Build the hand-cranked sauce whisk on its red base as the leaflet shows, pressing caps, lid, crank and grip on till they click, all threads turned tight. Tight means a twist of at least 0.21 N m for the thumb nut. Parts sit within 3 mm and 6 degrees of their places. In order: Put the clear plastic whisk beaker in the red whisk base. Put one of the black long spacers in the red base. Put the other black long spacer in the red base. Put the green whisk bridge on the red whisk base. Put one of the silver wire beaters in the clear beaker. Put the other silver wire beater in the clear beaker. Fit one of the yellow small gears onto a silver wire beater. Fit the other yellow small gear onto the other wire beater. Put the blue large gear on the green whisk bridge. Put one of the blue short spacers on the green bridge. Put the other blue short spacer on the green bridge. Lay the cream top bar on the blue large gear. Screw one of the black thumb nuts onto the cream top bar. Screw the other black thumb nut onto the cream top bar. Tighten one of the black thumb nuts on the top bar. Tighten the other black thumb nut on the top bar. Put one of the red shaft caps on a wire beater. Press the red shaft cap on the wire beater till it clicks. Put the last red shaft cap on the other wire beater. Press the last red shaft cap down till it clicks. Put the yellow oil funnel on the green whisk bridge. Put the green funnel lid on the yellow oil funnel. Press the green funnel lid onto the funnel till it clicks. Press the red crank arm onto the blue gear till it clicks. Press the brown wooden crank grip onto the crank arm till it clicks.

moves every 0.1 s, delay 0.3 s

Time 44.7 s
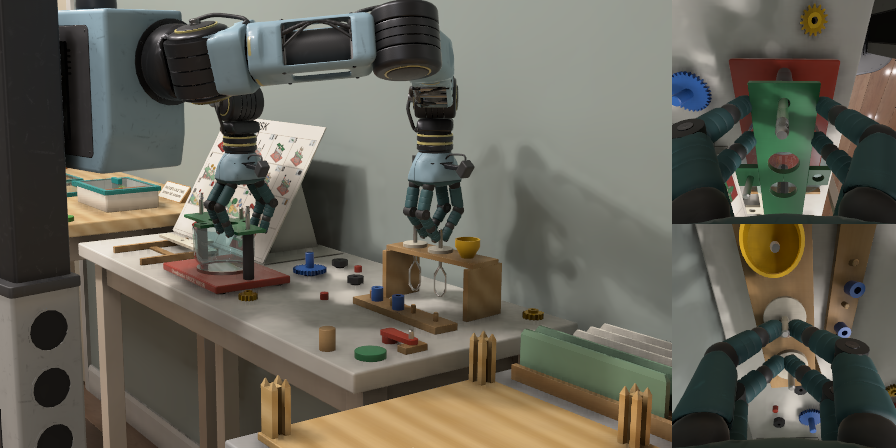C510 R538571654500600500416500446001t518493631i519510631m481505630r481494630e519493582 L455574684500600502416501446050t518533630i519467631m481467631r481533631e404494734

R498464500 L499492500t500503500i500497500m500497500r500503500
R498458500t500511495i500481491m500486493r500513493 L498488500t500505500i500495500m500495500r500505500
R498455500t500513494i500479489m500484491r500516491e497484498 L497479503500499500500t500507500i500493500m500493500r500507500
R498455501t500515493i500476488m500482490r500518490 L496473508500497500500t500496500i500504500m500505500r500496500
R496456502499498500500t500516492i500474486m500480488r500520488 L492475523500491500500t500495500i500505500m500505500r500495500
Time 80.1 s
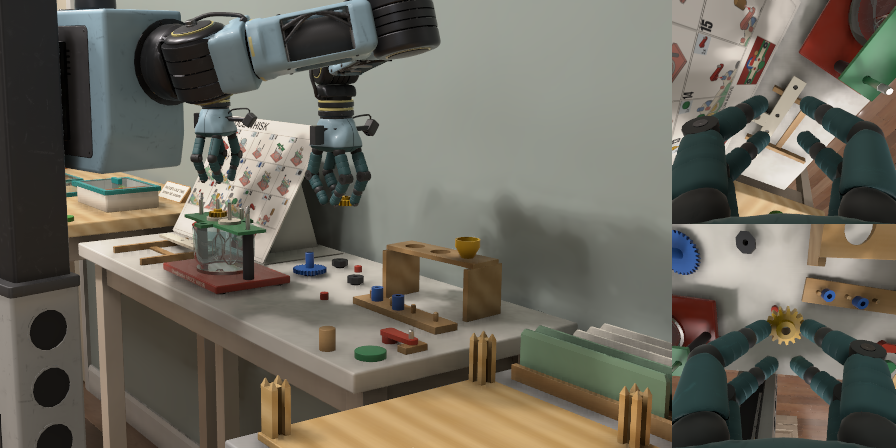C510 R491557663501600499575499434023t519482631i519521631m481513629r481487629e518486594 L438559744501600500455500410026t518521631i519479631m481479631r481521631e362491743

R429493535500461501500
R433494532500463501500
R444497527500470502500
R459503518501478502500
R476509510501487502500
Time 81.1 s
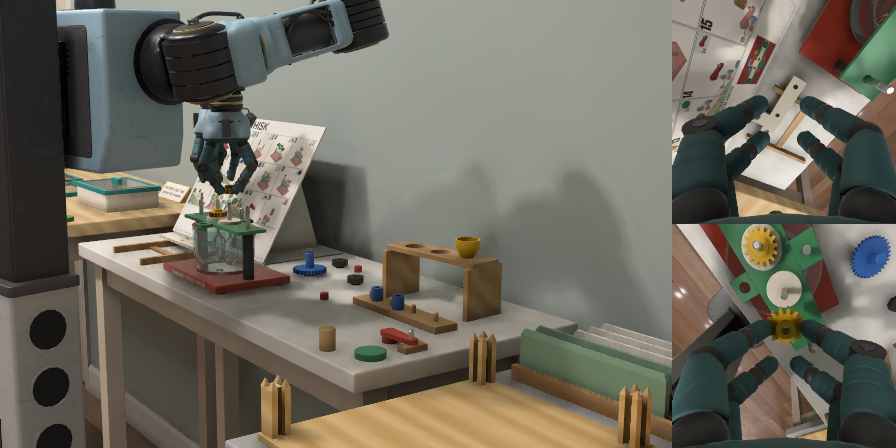C510 R449558684500600500600500509023t519482631i519521631m481513629r481487629e504486633 L438559744501600500455500410026t518521631i519479631m481479631r481521631e362491743

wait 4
R501500498
hold
R501500497
R501499498
hold
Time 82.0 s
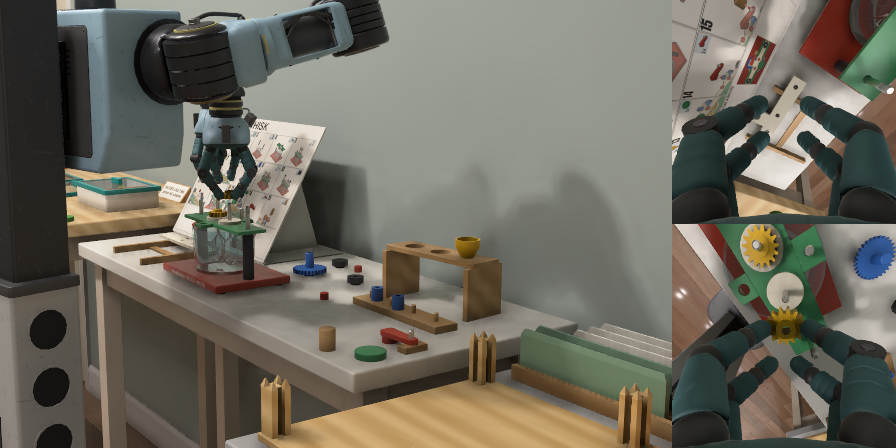C510 R449559684500600500600500509023t519482631i519521631m481513629r481487629e504486633 L438559744501600500455500410026t518521631i519479631m481479631r481521631e362491743

hold
R499501506500501499500
R497502513501502498500
R497505514501503498500
R498506510
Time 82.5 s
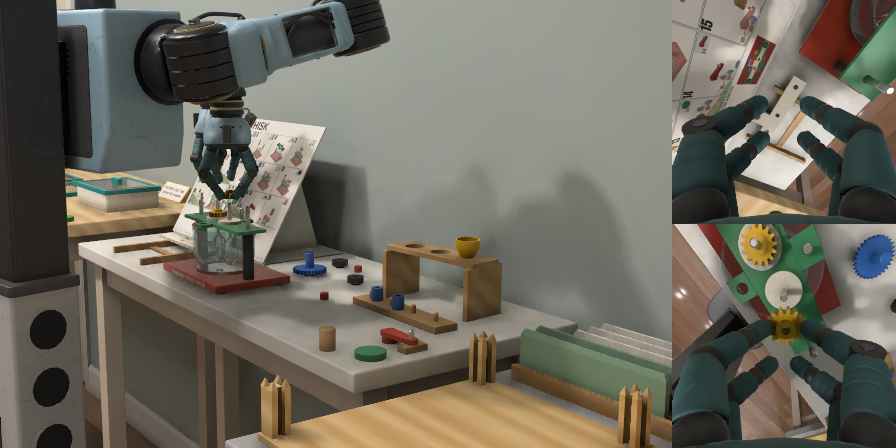C510 R449559684500600500600500508023t519482631i519521631m481513629r481487629e504486634 L438559744501600500455500410026t518521631i519479631m481479631r481521631e362491743

R499509504
R500510500
hold
R500503498
hold
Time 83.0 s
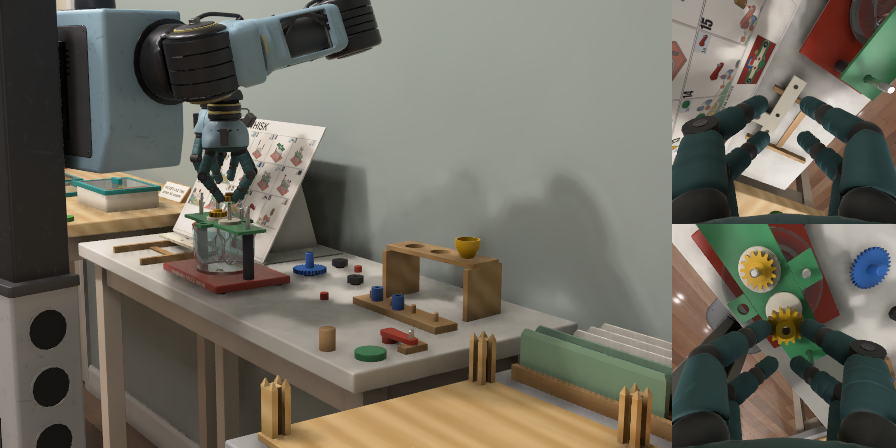C510 R449562689502600501600498506023t519482631i519521631m481513629r481487629e501488637 L437559744501600500455500410026t518521631i519479631m481479631r481521631e362491743

hold
hold
R500509499
R500517499
R500519499
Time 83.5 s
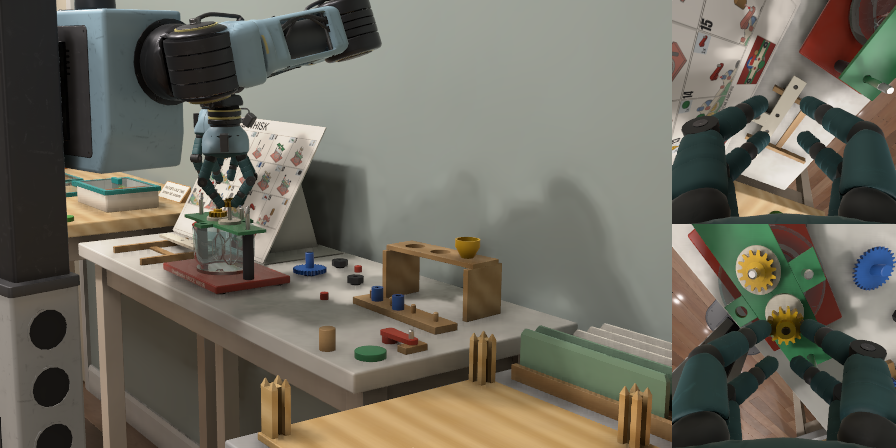C510 R449563689502600501600498506023t519482631i519521631m481513629r481487629e501488637 L438559744501600500455500410026t518521631i519479631m481479631r481521631e362491743

R500514499
R500507498
R500503498
hold
hold
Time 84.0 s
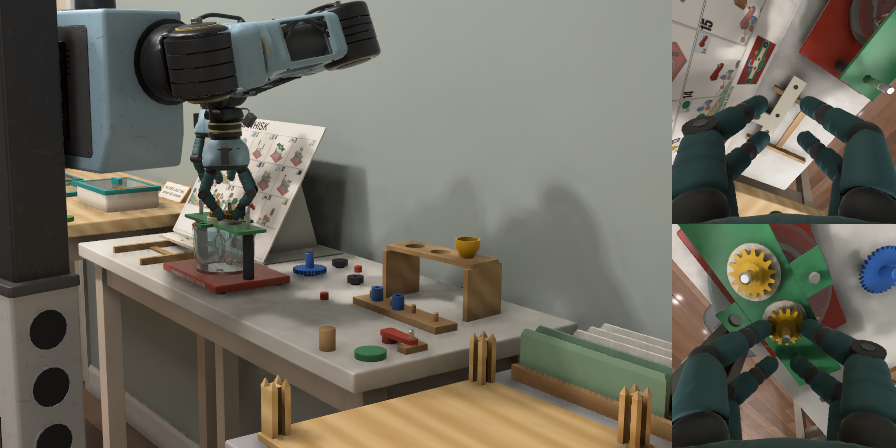C510 R449569689502600501600498506023t519482631i519521631m481513629r481487629e500491638 L438559744501600500455500410026t518521631i519479631m481479631r481521631e362491743

hold
R500498499t500502500i500496499
R500496499t500501500i500501500
R500492498t500498500i500502500m500502500r500498500
R500487498t500496500i500504500m500505500r500495500
R501478497500501500500t500490500i500509500m500512501r500488501
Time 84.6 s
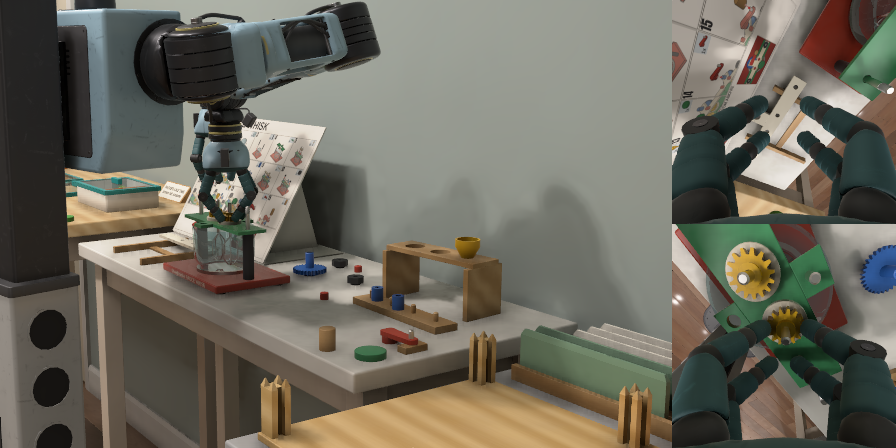C510 R449569689502600501600498506024t519481631i519522631m481513629r481487629e501491638 L438559744501600500455500410026t518521631i519479631m481479631r481521631e362491743

R504471496500504500500t500498500i500501500m500506501r500494501e503482492 L501500497
R513474488501513502500i500497500e512484481 L510503490500501500500
R526483479501522504500m500501501r500499501 L521506481500502501500
R542493467502534506500 L537510469500504501500
R554500457501543508500r500499501 L549513459500506500500
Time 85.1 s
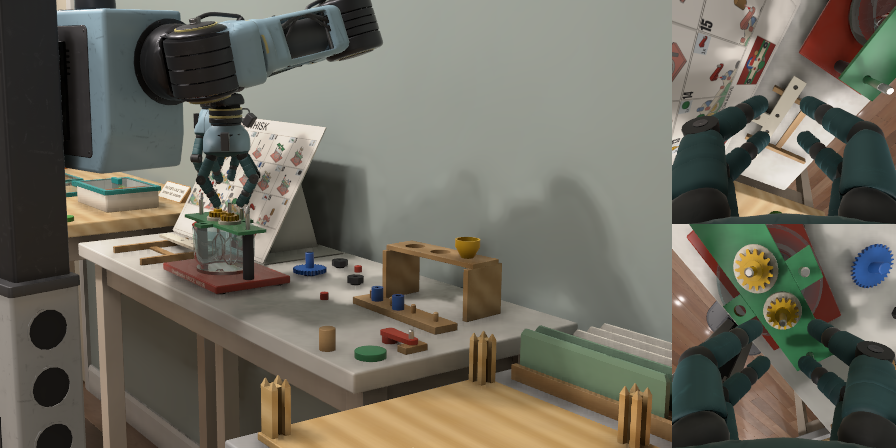C510 R450560688501600501600499500034t519476631i519526631m481521630r481479630e502486635 L438559743501600500455500411026t518521631i519479631m481479631r481521631e363491743

R560509451500550509500 L556516453500507499500
R561516450499552510500 L557517451500507499500
R560522450498552511500e516517416 L556522452500507499500
R560525451496552512500 L554527453500507499500
R560526451495552512500 L548532458500507499500
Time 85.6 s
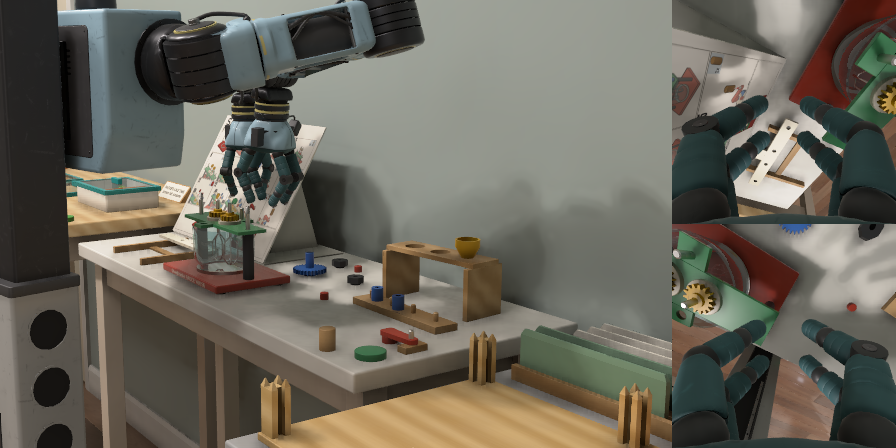C510 R473561671491599506579511440029t519477631i519523631m481522631r481478631e518488605 L459566727499600500448499415026t518521631i519479631m481479631r481521631e386493741

R560527451493552513500 L540534465500506499500
R560528451492551513500 L527533476500504498500
R559528452491550513500 L515529487
R554525456491546512500 L505519495
R546522462491540511500
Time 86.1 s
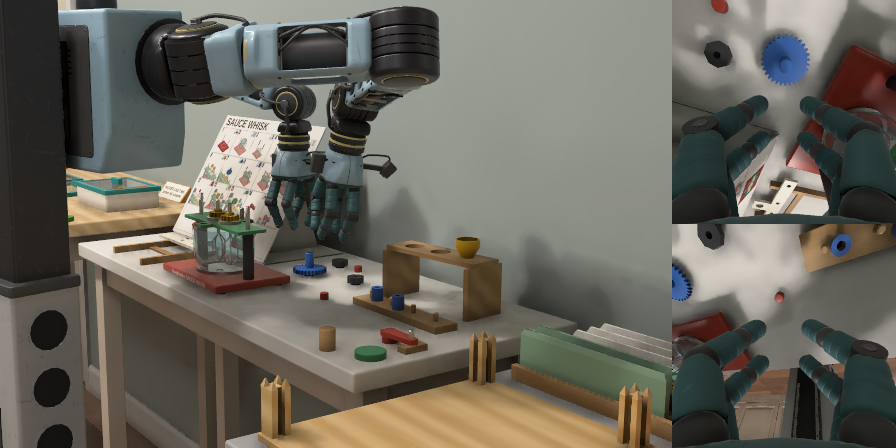C510 R500572650477597512510514401029t519477631i519523631m481522631r481478631e517497570 L480579709499600500440499420026t518521631i519479631m481479631r481521631e410501730

R532522474493528508500
R519522485495516504500
R507516493
R502508497499502500500
R499501499
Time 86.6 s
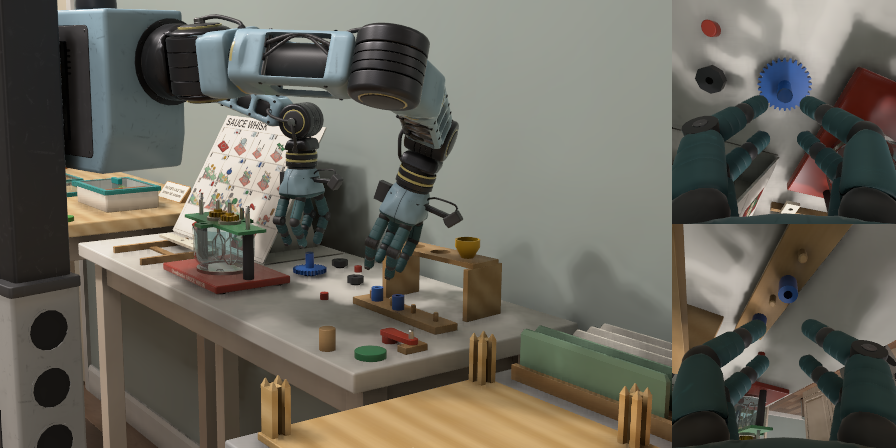C510 R518582636469594516456500410029t519477631i519523631m481522631r481478631e512502560 L481584708500600500440500420026t518521631i519479631m481479631r481521631e411504729

L499499500
hold
hold
hold
hold
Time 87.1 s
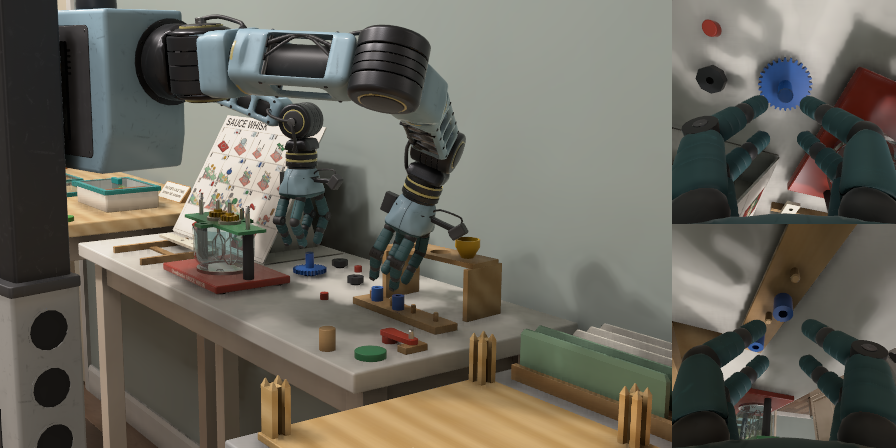C510 R519585635469594515454500411029t519477631i519523631m481522631r481478631e513502560 L482584708500600500440500420026t518521631i519479631m481479631r481521631e411504729

R498499501
R497499502
hold
R498499501
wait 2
L497508500501501500500
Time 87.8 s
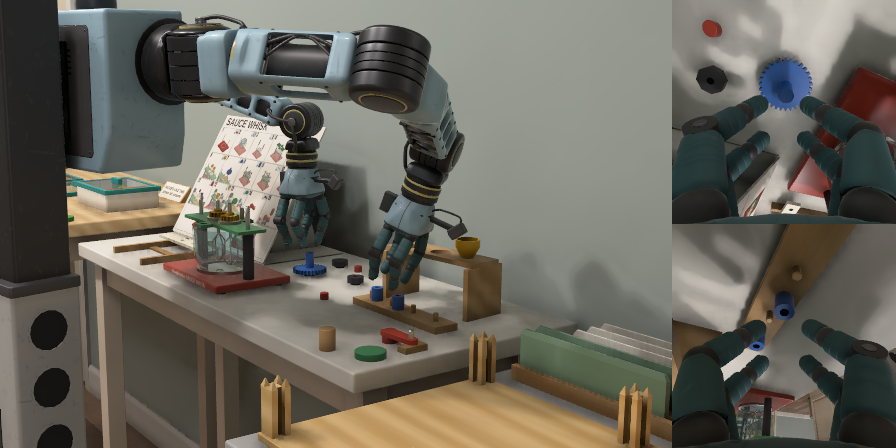C510 R519585635469594515454500411029t519477631i519523631m481522631r481478631e513502560 L482584708500600500440500420026t518521631i519479631m481479631r481521631e411504729

L496516500e503505497
L497520499
L498518500500500500500t500496500i500506500m500504500r500495500
L498511500
L498505500t500496500r500495500
Lt500496500i500506500m500504500r500495500
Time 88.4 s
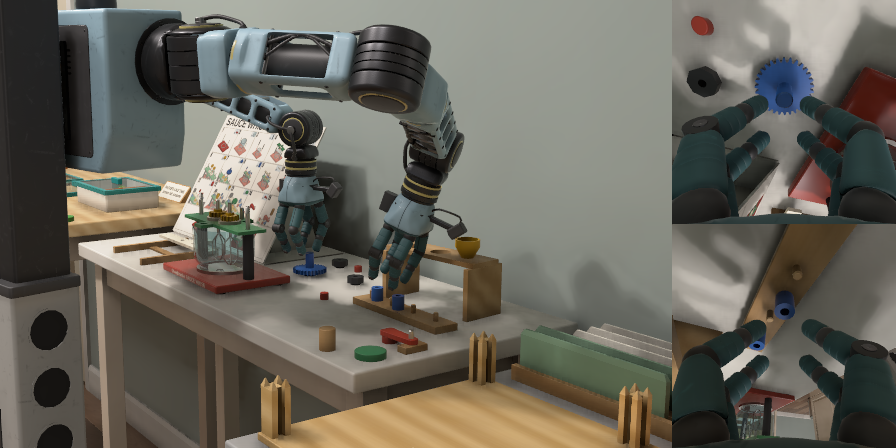C510 R519585635469594515454500411029t519477631i519523631m481522631r481478631e513502560 L481590708500600501439500421026t518521631i519479631m481479631r481521631e412506728

Lt500496500i500506500m500504500r500495500
Lt500496500i500506500m500504500r500495500
Lt500501500i500500499m500504500r500495500
L499500500i500500499m500504501r500495500
Lm500504501r500495500
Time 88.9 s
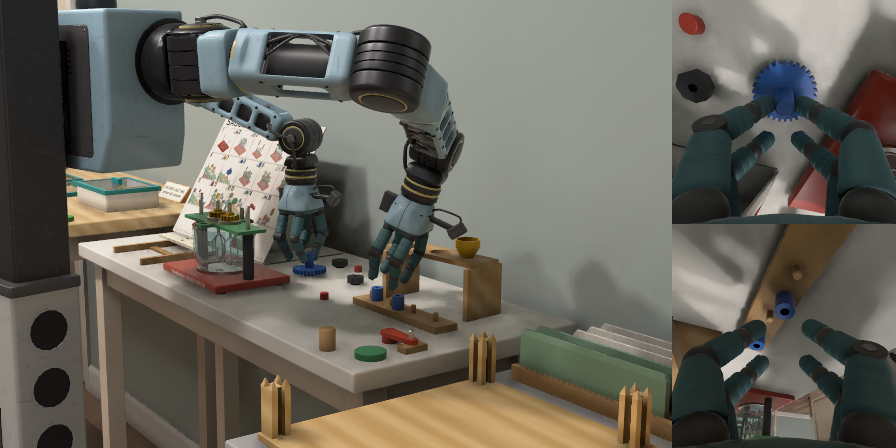C510 R519585635469594515454500411029t519477631i519523631m481522631r481478631e513502560 L481592708500600500439500421013t518515631i519486632m481485631r481513631e413507728

Lm500504500r500495500
Lm500506500r500496500
Lm500506500
Lt500499500i500502500m500501500
Lt500494498i500509497m500508496r500491496
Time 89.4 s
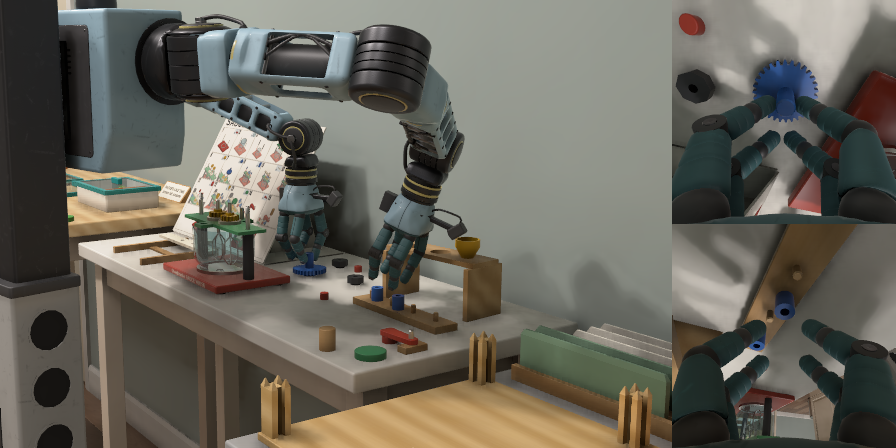C510 R519585635469594515454500411029t519477631i519523631m481522631r481478631e513502560 L481592708500600500439500421014t518517631i519486631m481490631r481506631e413507728

Lt500489496i500517493m500515491r500483491
Lt500486494i500521489m500520488r500479487
L498499500i500520490r500480488
L498495500i500520490
L498489500
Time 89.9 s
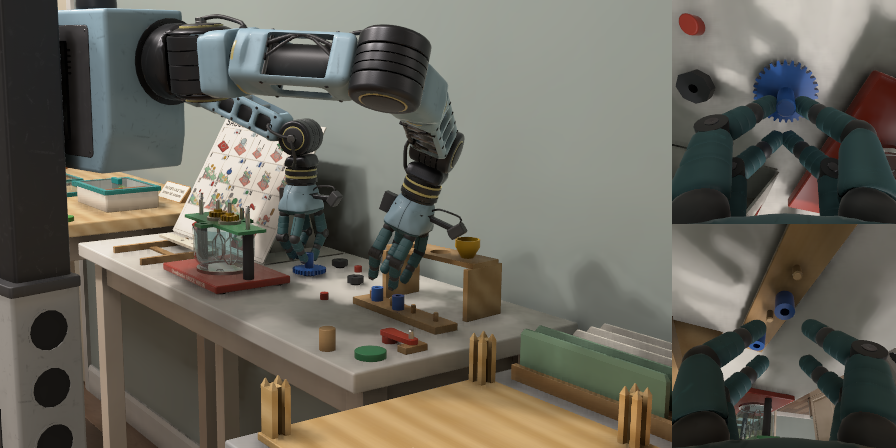C510 R519585635469594515454500411029t519477631i519523631m481522631r481478631e513502560 L481592708500600500439500421011t518515631i519488631m481493631r481505631e413507728

L497476500
L493464501500502500500
L483452504500506500500
L471446506500511500500
L462443509500514501500
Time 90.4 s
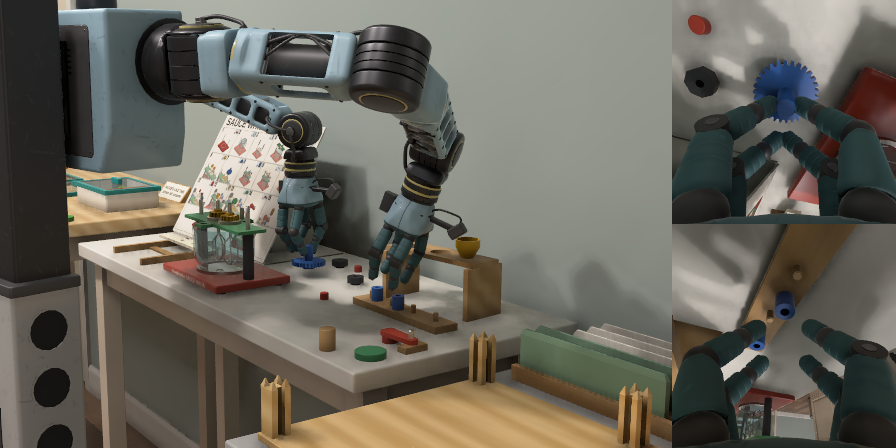C510 R519585635469594515454500411029t519477631i519523631m481522631r481478631e513502560 L480585708500600501439501421010t518514630i519488631m481494630r481504631e411503729

L456442510500516501500
L451445511499516501500
L447451511499516501500
L448461511500515502500e449482512
L453472510500513502500e457487507
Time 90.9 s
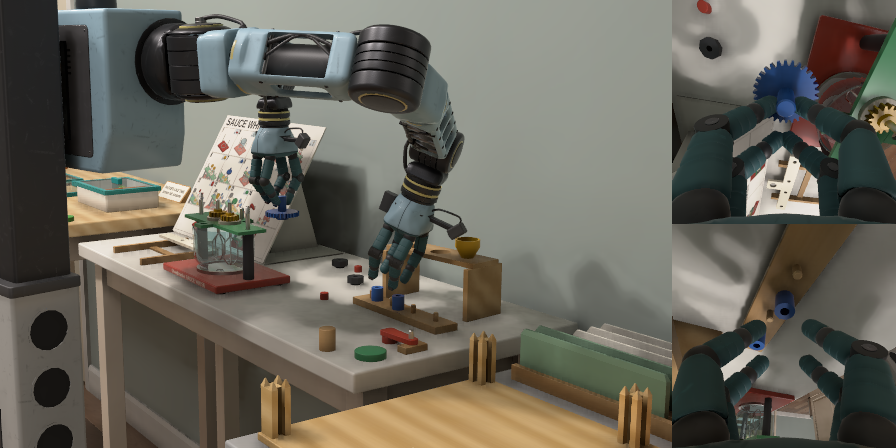C510 R519585635469594515454500411029t519477631i519523631m481522631r481478631e513502560 L467563711501600501426501433010t518514630i519488631m481494630r481504631e398493737

L466487507500509502500
L479500504
L490510502500502501500
L495513501
L498510500
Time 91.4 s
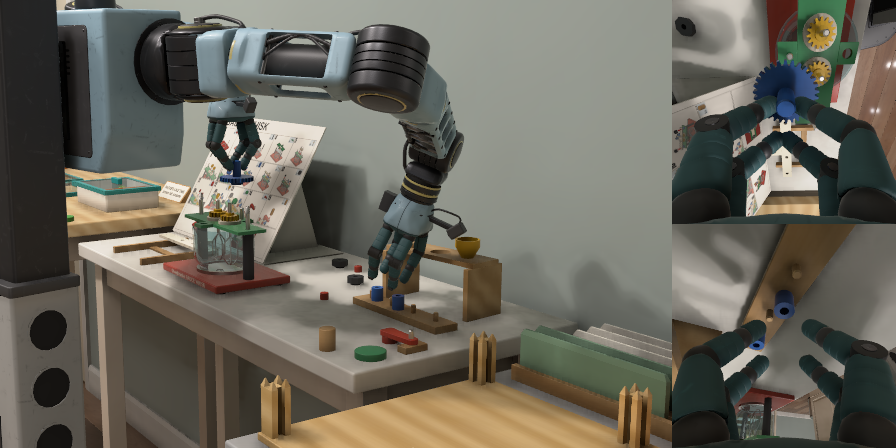C510 R518584635469594515454500411029t519477631i519523631m481522631r481478631e513502560 L447550715500600501414501449010t518514630i519488631m481494630r481504631e376486742

hold
hold
hold
L504501491
L510502482499501499500
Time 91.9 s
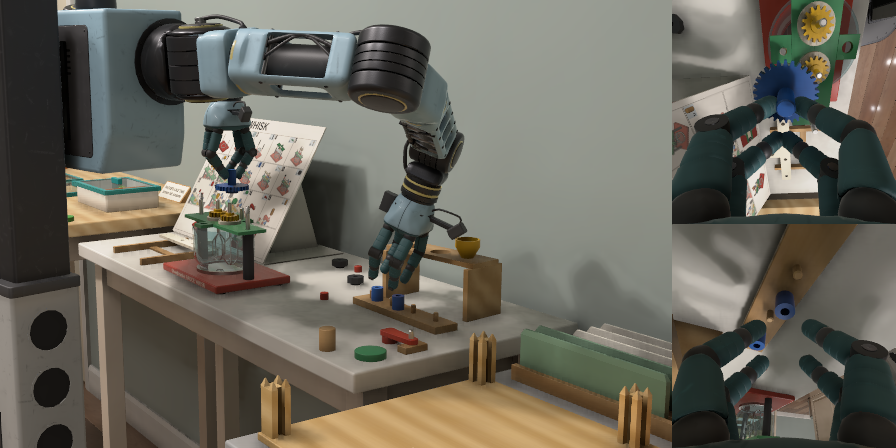C510 R519584635469594515454500411029t519477631i519523631m481522631r481478631e513502560 L446553716500600501414500450010t518514630i519488631m481494630r481504631e375487742

L513505479499501498500
L511508482
L506511489
L501514495
L499514499
L498512500
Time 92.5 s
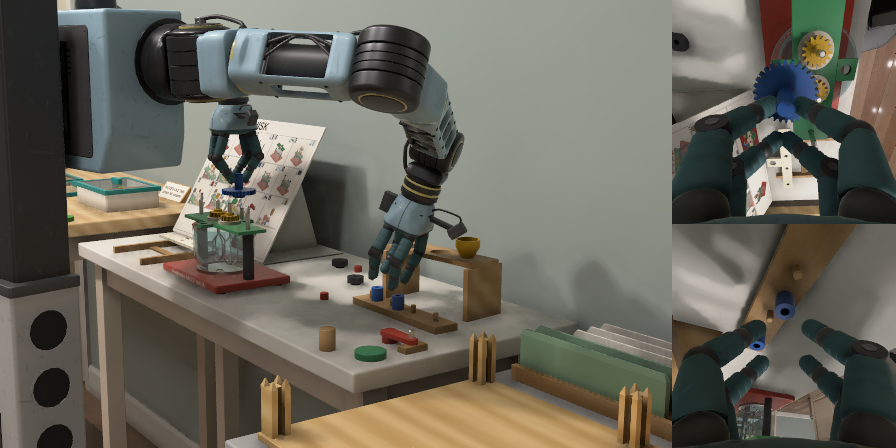C510 R519585635469594515454500411029t519477631i519523631m481522631r481478631e513502560 L451556709501600500413501450010t518514630i519488631m481494630r481504631e382488741

L498508500
hold
hold
hold
L499503500
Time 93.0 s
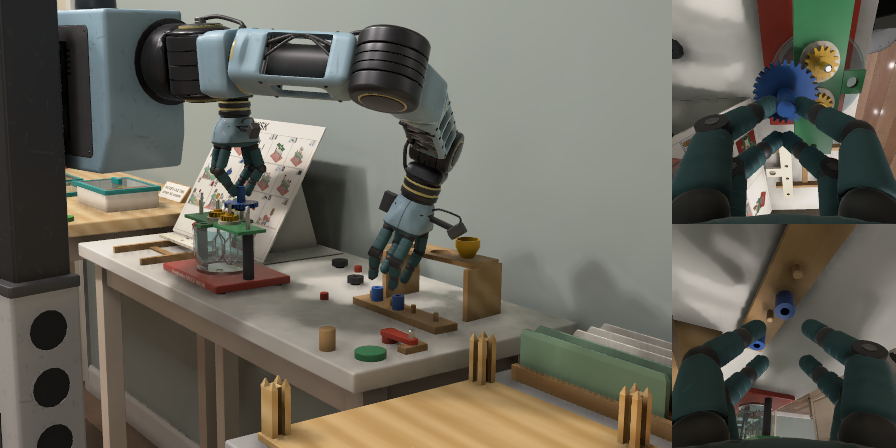C510 R519585636469594515454500411029t519477631i519523631m481522631r481478631e513502560 L451561709501600500413501450010t518514630i519488631m481494630r481504631e383490742

L499507500
L499510500
L499510500
L499507500
hold
